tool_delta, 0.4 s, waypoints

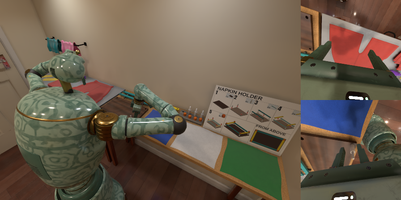R -99 605 685, -21 98 3, -11 0 -99, 36. L -574 497 980, 0 100 0, -89 0 47, 110. Base. Camera 687, 0 57 82, 100 0 0

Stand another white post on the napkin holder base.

R569475455511500548500
